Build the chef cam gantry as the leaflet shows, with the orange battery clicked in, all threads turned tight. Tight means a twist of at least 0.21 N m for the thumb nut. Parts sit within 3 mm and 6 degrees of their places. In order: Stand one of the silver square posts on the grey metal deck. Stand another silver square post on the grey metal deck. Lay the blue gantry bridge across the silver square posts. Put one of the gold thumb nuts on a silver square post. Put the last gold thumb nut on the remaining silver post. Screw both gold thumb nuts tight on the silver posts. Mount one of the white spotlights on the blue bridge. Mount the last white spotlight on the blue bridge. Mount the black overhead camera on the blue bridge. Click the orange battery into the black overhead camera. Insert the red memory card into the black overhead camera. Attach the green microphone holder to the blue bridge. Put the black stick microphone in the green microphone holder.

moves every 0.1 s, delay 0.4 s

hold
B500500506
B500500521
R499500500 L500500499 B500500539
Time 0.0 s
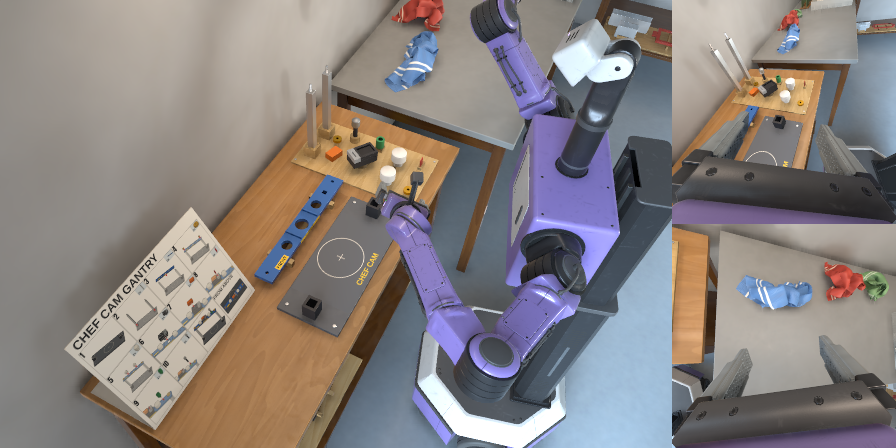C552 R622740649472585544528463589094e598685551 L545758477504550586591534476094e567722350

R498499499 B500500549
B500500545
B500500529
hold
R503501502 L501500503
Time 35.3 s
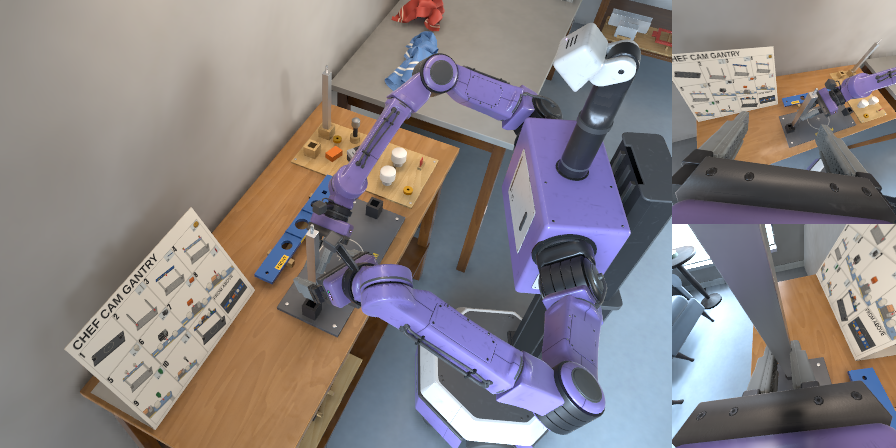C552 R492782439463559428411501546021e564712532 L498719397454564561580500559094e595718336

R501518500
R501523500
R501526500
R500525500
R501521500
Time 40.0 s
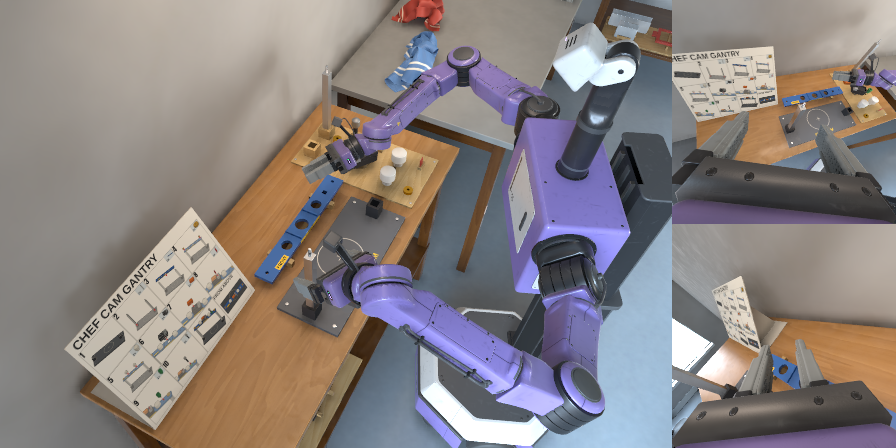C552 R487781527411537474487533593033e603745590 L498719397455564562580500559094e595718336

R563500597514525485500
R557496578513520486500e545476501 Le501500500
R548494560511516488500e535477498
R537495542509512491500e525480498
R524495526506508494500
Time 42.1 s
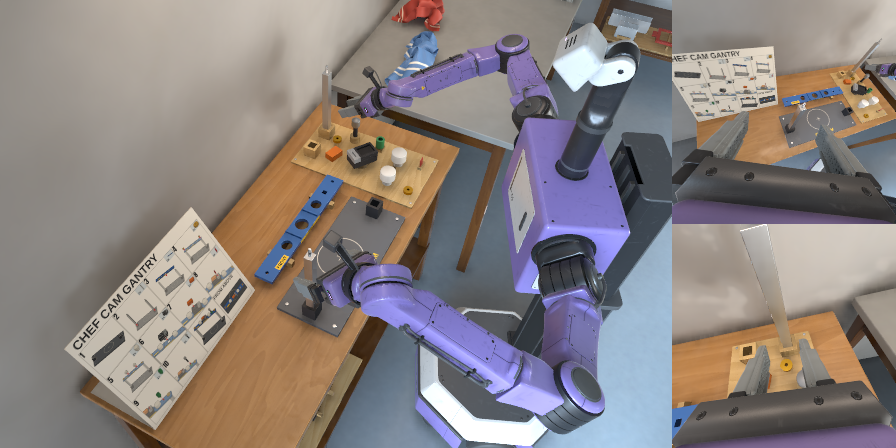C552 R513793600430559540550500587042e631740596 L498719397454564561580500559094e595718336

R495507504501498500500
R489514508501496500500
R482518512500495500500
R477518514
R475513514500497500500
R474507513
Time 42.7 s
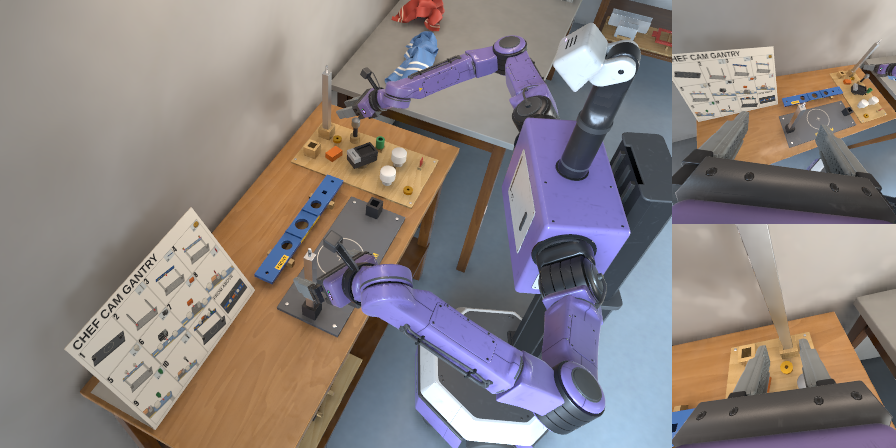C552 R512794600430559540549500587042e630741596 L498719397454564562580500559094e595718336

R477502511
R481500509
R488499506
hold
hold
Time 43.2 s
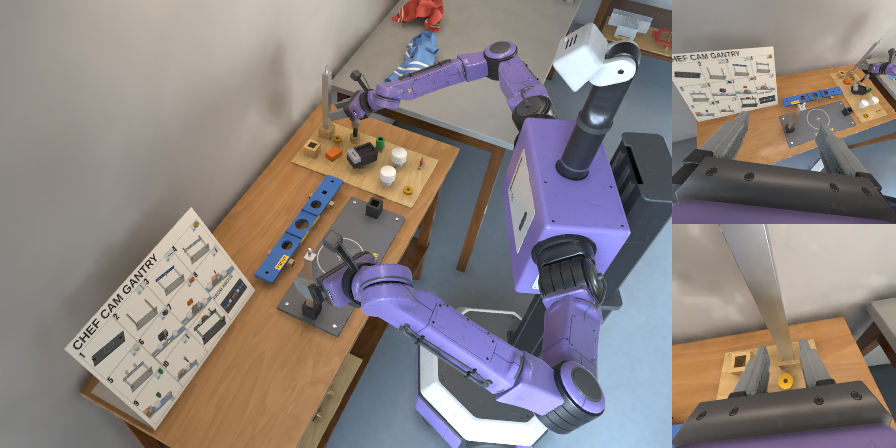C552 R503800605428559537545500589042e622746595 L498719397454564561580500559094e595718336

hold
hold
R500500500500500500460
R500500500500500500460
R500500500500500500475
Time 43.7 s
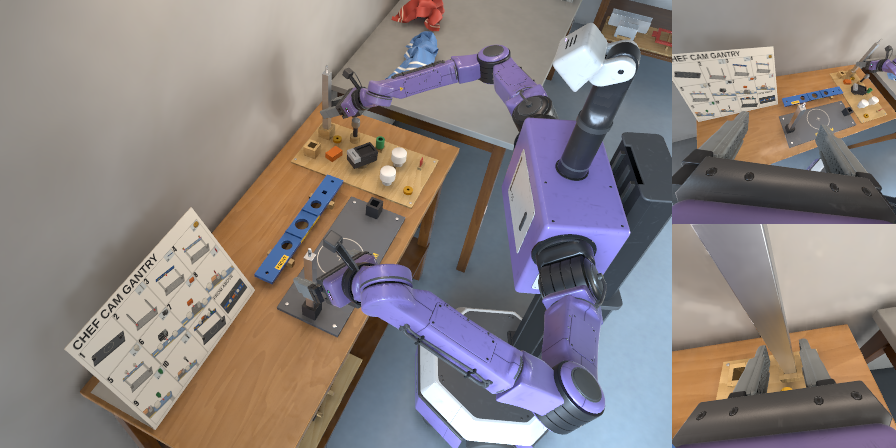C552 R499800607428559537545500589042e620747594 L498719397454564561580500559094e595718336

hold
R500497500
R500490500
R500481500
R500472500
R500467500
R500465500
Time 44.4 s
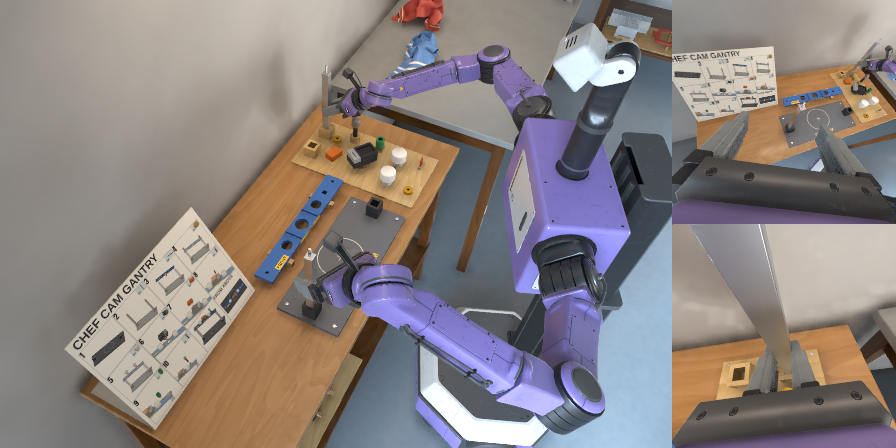C552 R499800607428559537545500589021e620747594 L498719397455564561580500559094e595718336

R500471500
R500481500
hold
hold
hold
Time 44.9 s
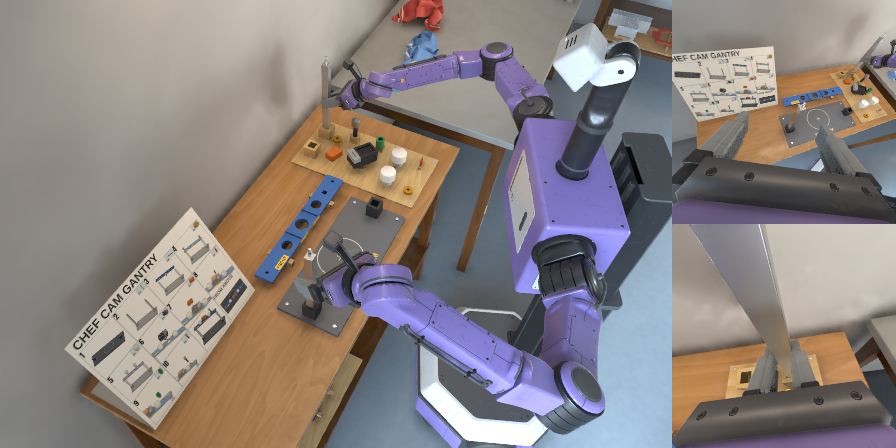C552 R499790608428559537545500589021e622744595 L498719397454564561580500559094e595718336

hold
R505492489500496500500
R509484477500490500500
R516475459500479500500
R521470445500470500500
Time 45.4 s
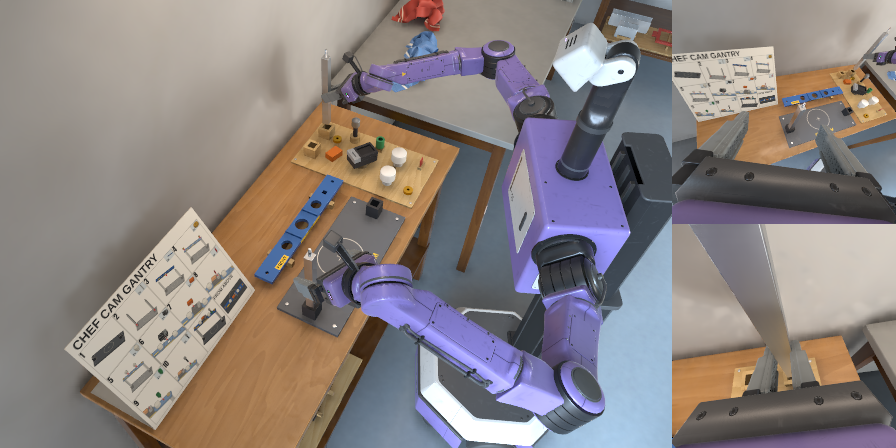C552 R499786608428559537545500589021e622744595 L498719397455564561580500559094e595718336

R526469434500463500500
R529471428500459500500
R531476424499458500500e532482498
R532481422499457501500e526485497
R534487421499457501500e520486497
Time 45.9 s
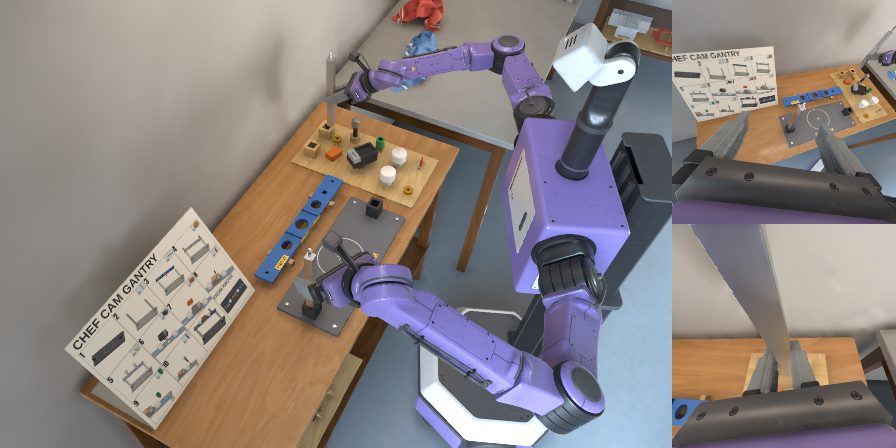C552 R503780596422559521526499597021e628741596 L498719397455564562580500559094e595718336

R535492420499457501500
R536498420499456501500
R537503421499456500500
R538510423499456500500
R538515425499458500500
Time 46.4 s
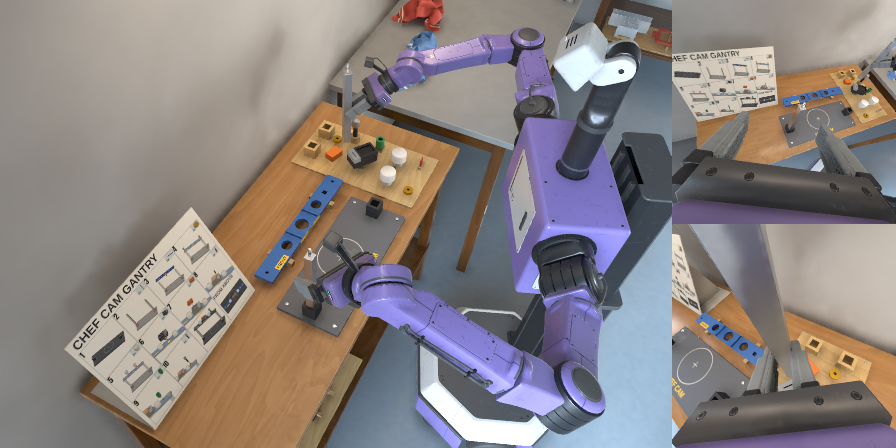C552 R515772568423559478472499596021e639734596 L498719397455564561580500559094e595718336

R535518433499462501500
R530519442499468501500
R523518456499477500500
R517515469499486500500
R511510481
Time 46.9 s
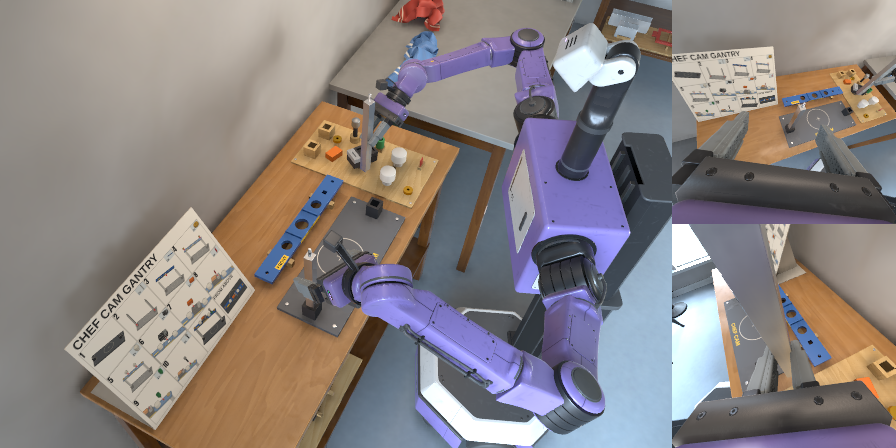C552 R529775539445559441426500568021e639735596 L498719397454564561580500559094e595718336

R506505491500497500500
hold
hold
R500500500
hold
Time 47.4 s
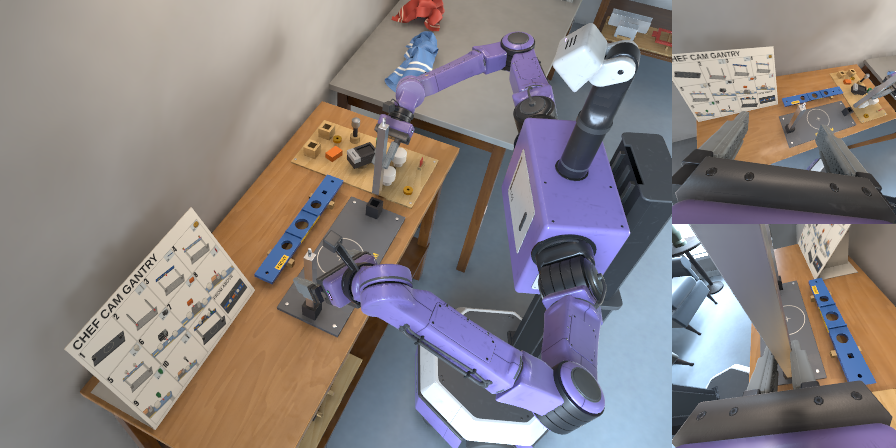C552 R536781524462559429412500547021e634738596 L498719397455564561580500559094e595718336

hold
R497506494
R494512489
R493516488
R494516491
R497514495
R500514498
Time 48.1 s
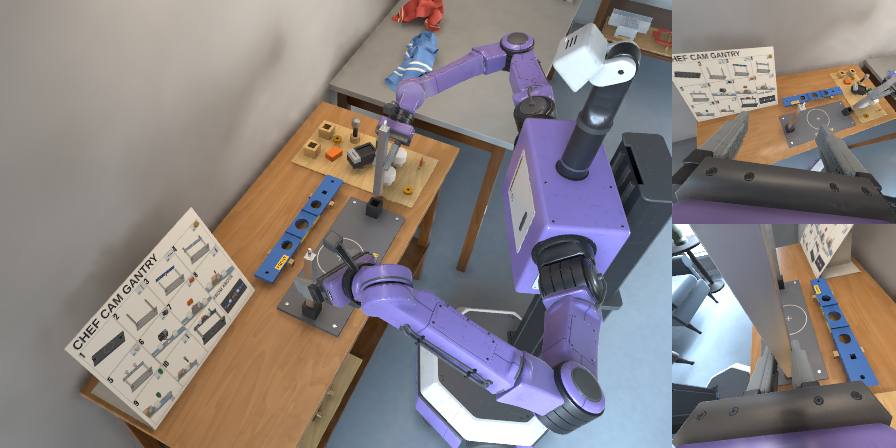C552 R536782523462559429412500547021e634738596 L498719397454564561580500559094e595718336

R501516500
R500519500
R500523500
R499525500
R500524501
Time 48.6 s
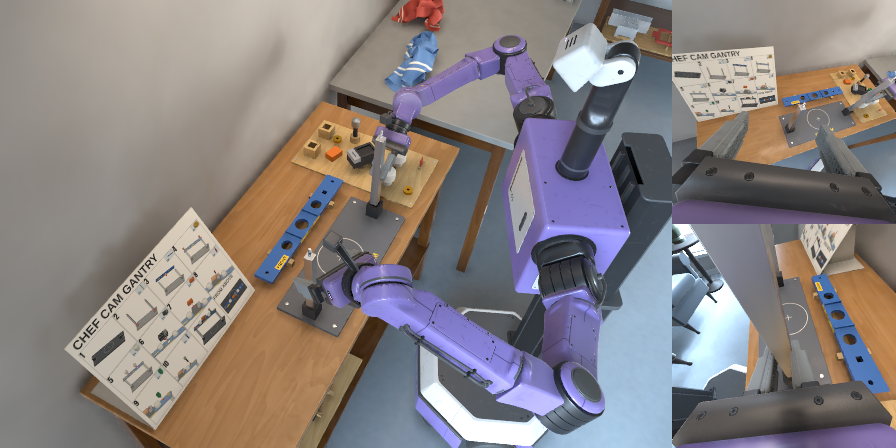C552 R534788521462559429412500547021e630741596 L498719397454564561580500559094e595718336

R500521501500500500500
R500515501
hold
hold
R500501500
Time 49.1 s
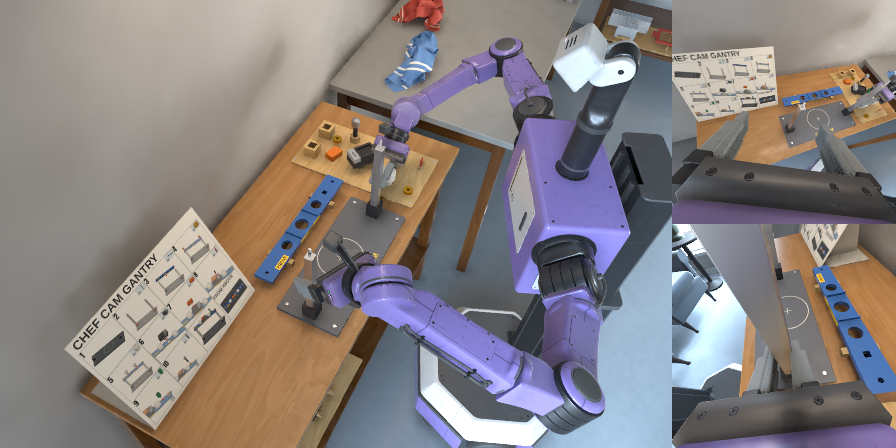C552 R535796520462559428412500547021e628742596 L498719397454564561580500559094e595718336

hold
hold
R500501500500500500512
hold
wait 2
R501499502
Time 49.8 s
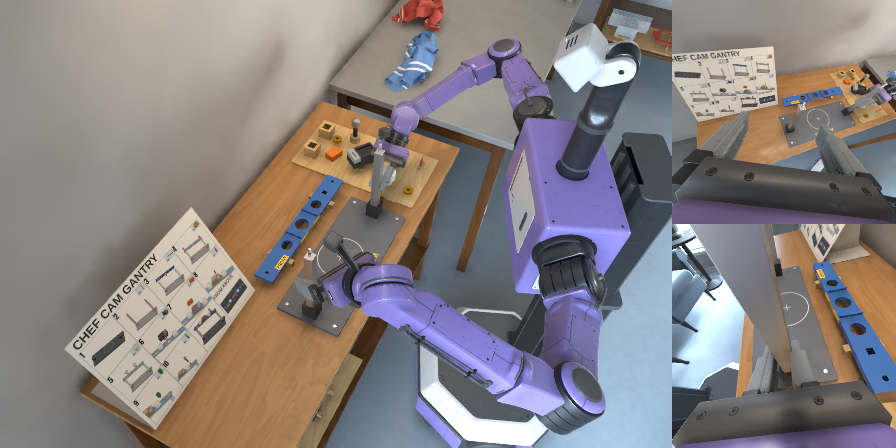C552 R535799521462559428411500546021e627743596 L498719397454564562580500559094e595718336

R506498511
R511496523
R517494538500500500503
R519493550501500500512
R511493553
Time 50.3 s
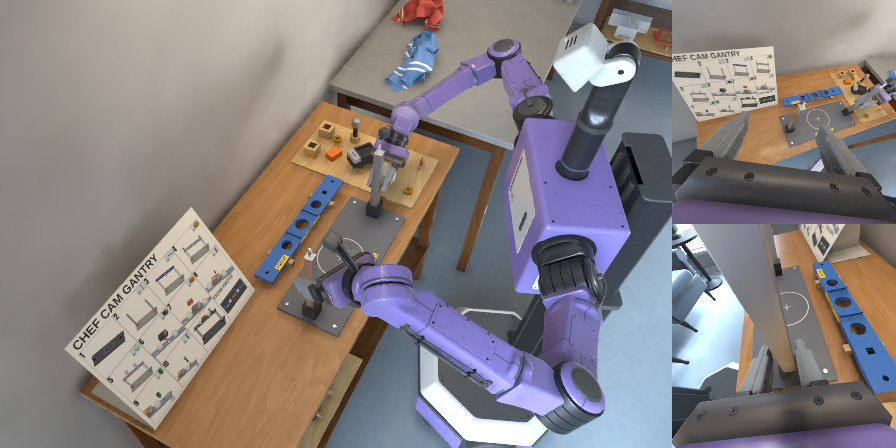C552 R535799521462559428411500546033e627743596 L498719397454564562580500559094e595718336

R498494549501500500513
R477497536501500499500
R458501521501499499515
R442505502501500499500
R433508487502500499505e439531493
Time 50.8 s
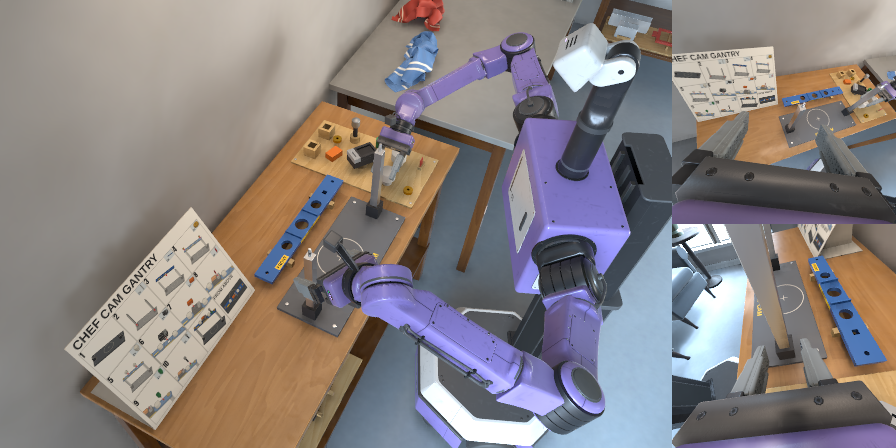C552 R540797536462559429412500547058e638738596 L498719397454564562580500559094e595718336

R430509473e433533487
R430510465502501499500e432532481
R432511458502501499500e433529475
R435512453
R438512449502501500500
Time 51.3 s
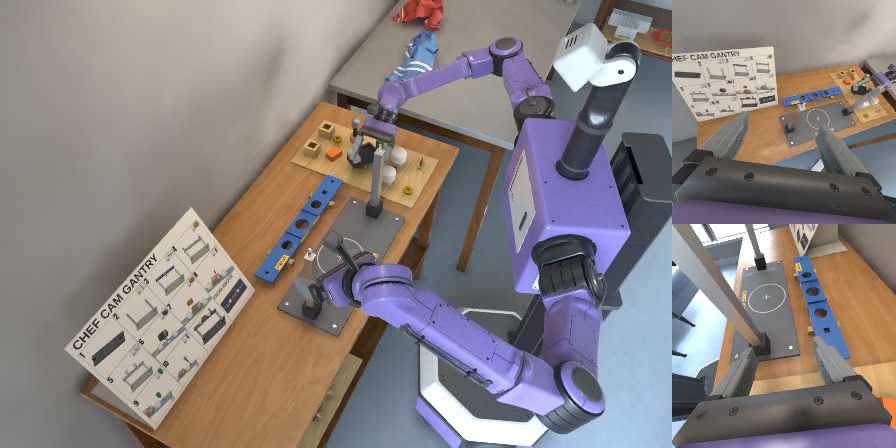C552 R525798542464560429411500546078e625743596 L498719397454564561580500560094e595718336

R442513447502501500500
R449512448502501500500
R458512452502500500500
R468509460
R478507469
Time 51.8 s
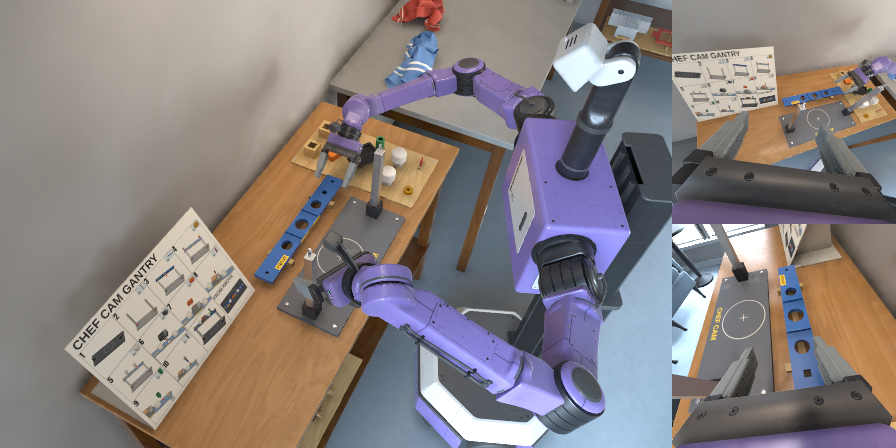C552 R500802527465562430411501546078e600754587 L498719397454564561580500560094e595718336

R487504481
R494502490501501500500
hold
hold
hold
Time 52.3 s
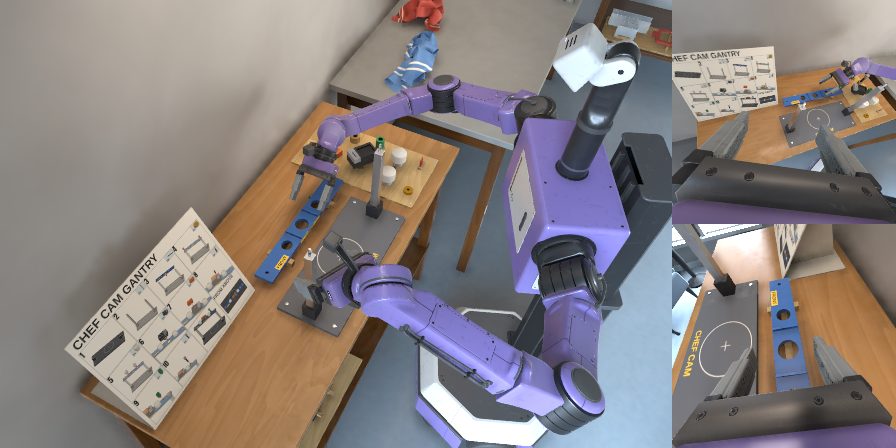C552 R484806510465564431411500546078e582758572 L498719397454564561580500560094e595718336

hold
hold
R498507496
R496515492
R494525488
R494529487
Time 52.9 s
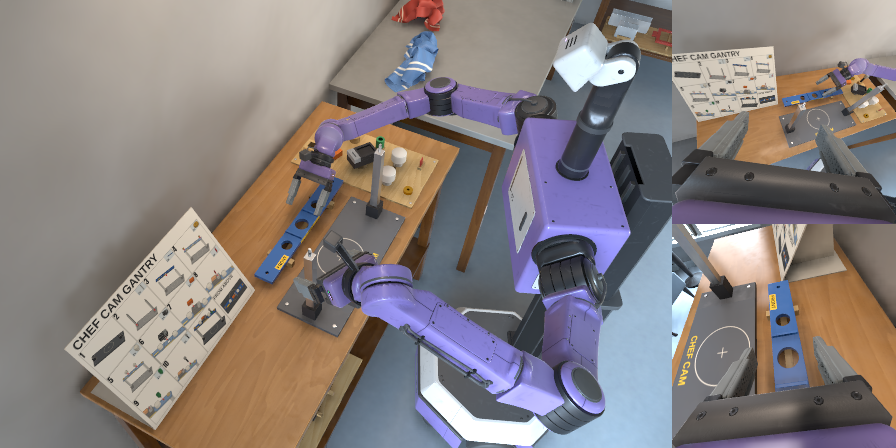C552 R483807508465564432411500546078e581758571 L498719397455564561580500559094e595718336

R495530491
R498529495
R499524498
R500519500
R500513500
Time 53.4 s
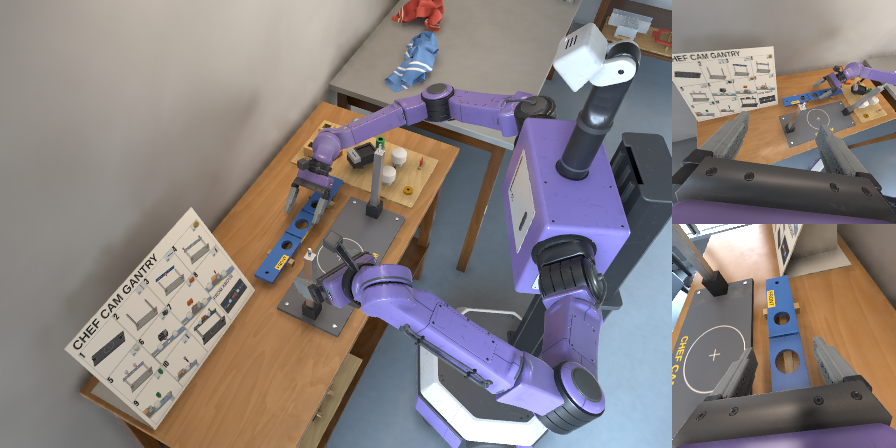C552 R481814505465564432411500546078e579761568 L498719397454564561580500559094e595718336

hold
hold
hold
hold
R500500500500500500460
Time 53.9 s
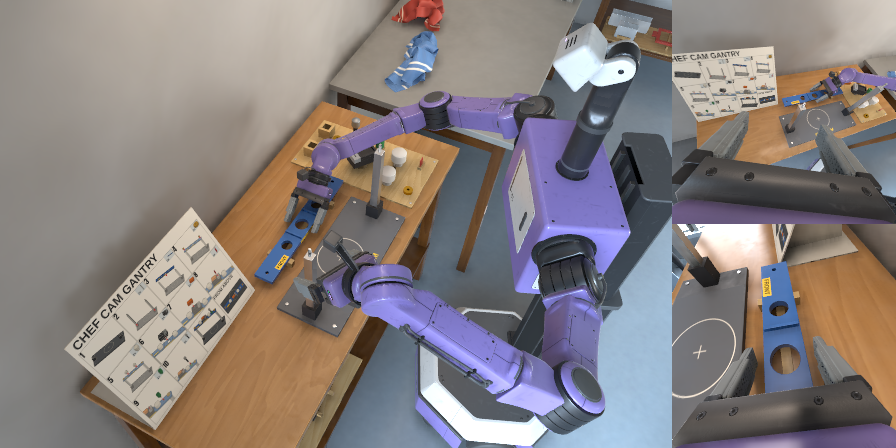C552 R481822504465564432411500546078e578765564 L498719397454564561580500559094e595718336

R500500500500500500460
R500500500500500500460
R500500500500500500490
R500500500500500500490
R500500500500500500490
hold
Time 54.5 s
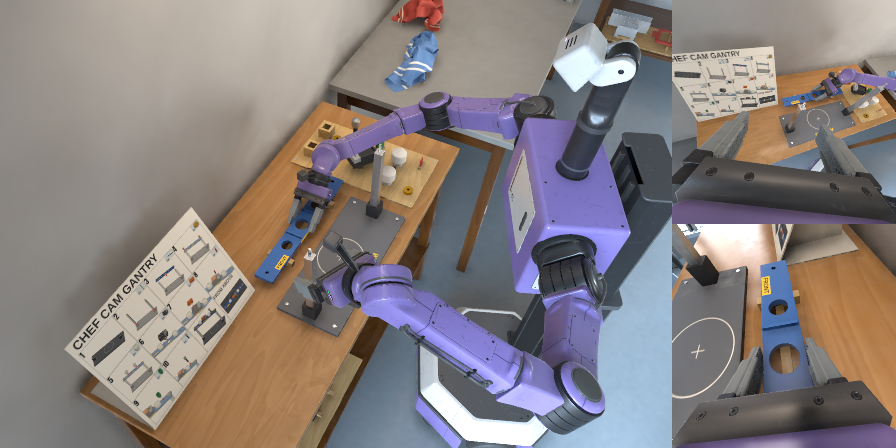C552 R481822504465564432411500546055e578765564 L498719397455564561580500559094e595718336

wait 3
R501488500
R501475500
R504456500
R509442499
R516434498
R522431496
R528432494
R531433492
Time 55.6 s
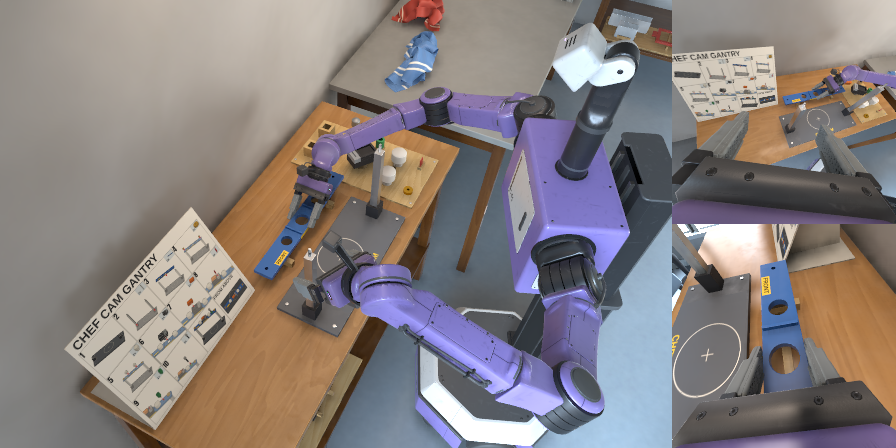C552 R481815504465565432411500547055e578763566 L498719397455564562580500559094e595718336

R533434489
R534434487
R532434483
R528434480
R519435474
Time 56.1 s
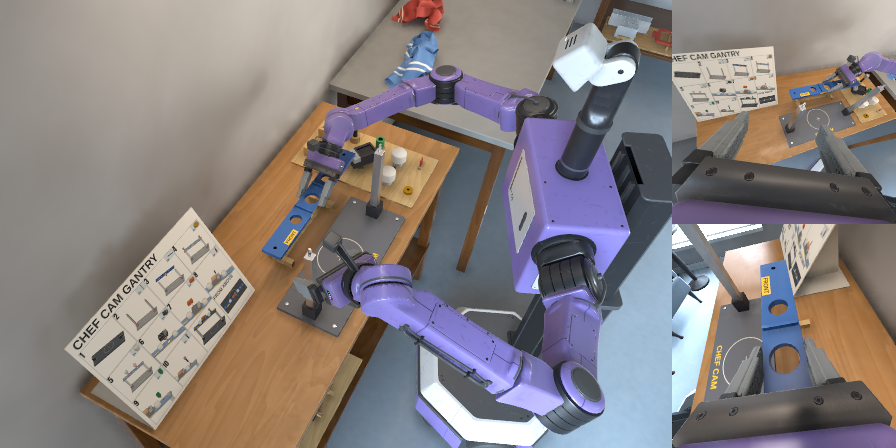C552 R490790502464565433412500547055e584751576 L498719397455564562580500559094e595718336

R509438471
R498446470
R489456472
R484469477
R485479483
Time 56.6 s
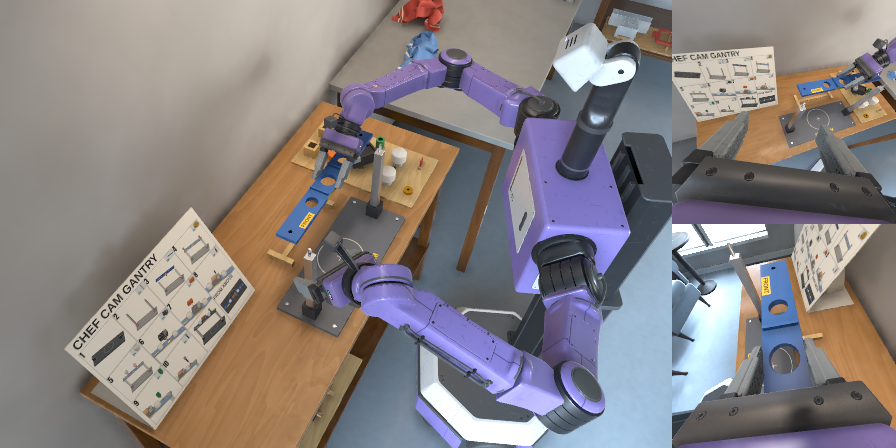C552 R500766495464565433412500547055e588741581 L498719397455564562580500559094e595718336

R489488490
hold
hold
hold
hold
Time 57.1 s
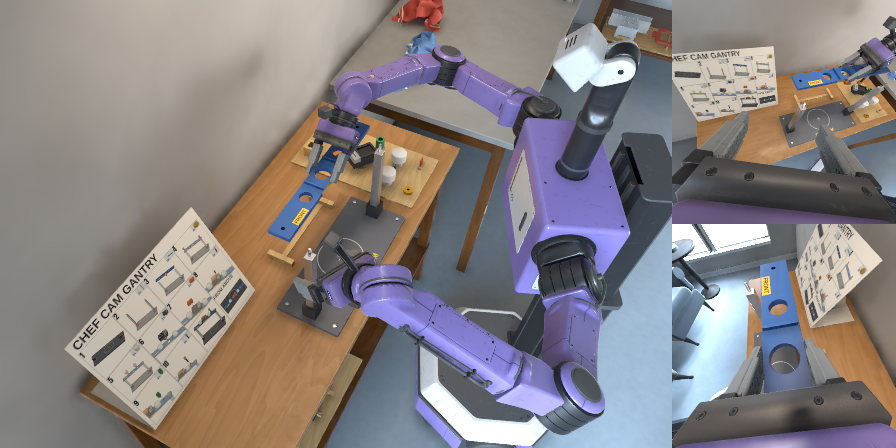C552 R496752486465565432411500546055e580734574 L498719397454564561580500560094e595718336

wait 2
R510499495
R519499490500500501500e506502506
R530499485e507504508
R535500482e509502509 L501499500
R537501481e509501509
R535504482
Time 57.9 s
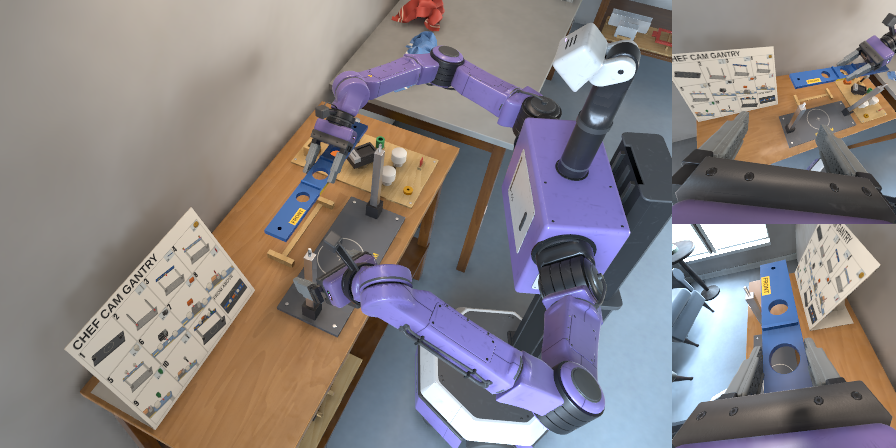C552 R495751485465564432411500546055e579734573 L498719397455564561580500559094e595718336

R527506486
R517509491
R509510495
R504511498
R502511499
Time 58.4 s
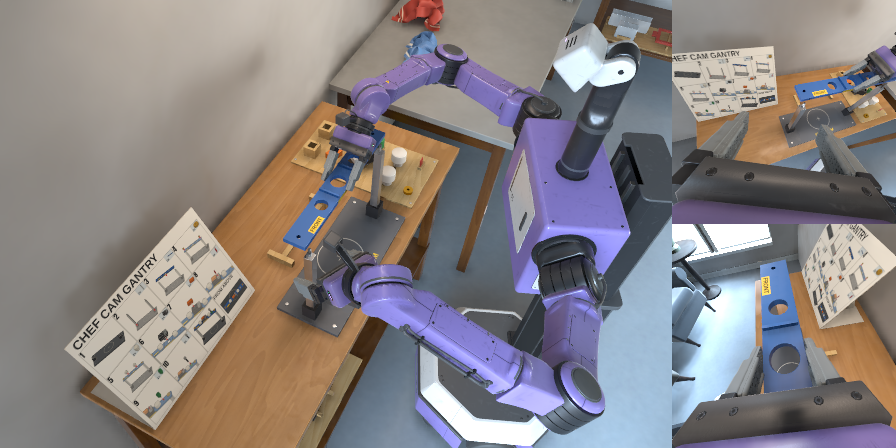C552 R507751479464564432412499547055e582735576 L498719397455564562580500559094e595718336

R501510500
R501507500
hold
hold
hold
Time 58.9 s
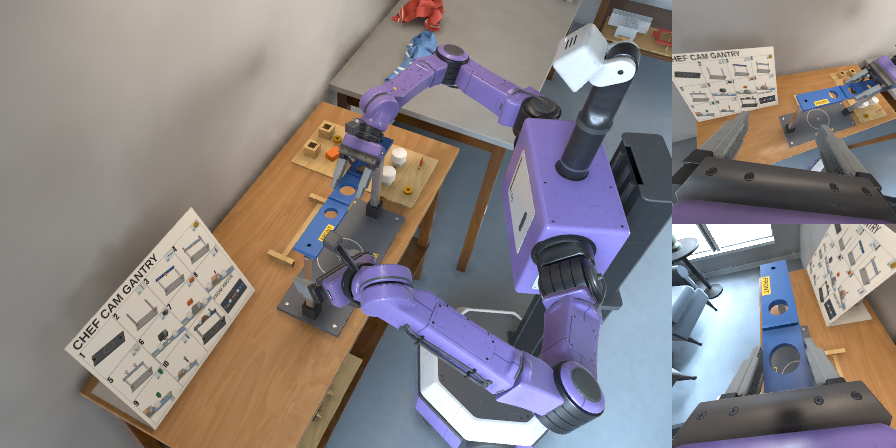C552 R511755476464564432411499546055e583736577 L498719397455564561580500559094e595718336

hold
R500503500
R500506501
R500509501
R500509501
R501509500
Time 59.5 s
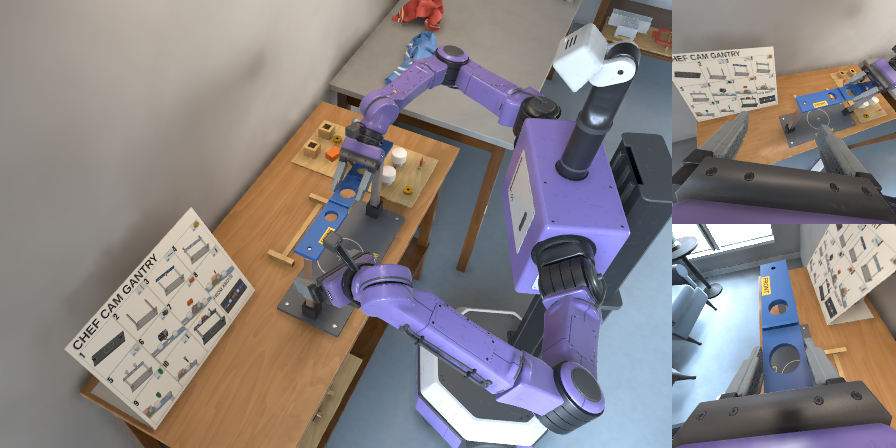C552 R511757476464564432411500546055e583736577 L498719397455564562580500559094e595718336

R501508500
R501506500
hold
hold
hold
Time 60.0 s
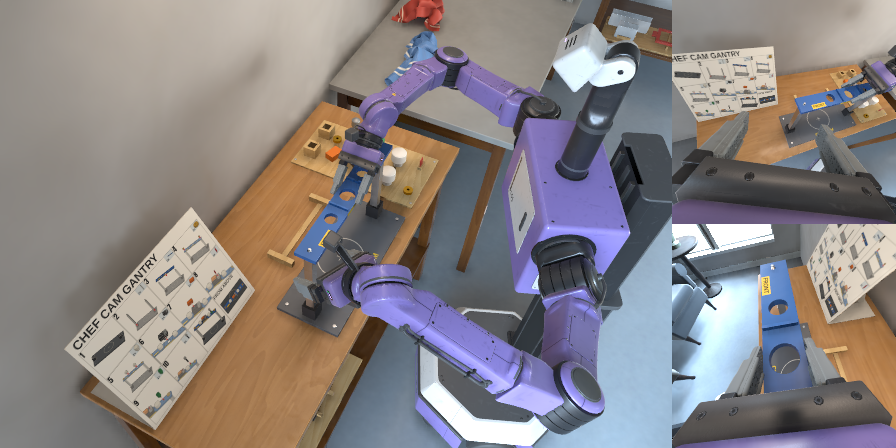C552 R511760476464564432411500546055e584738578 L498719397455564561580500559094e595718336

R500501500500500500512
hold
hold
hold
R500493500
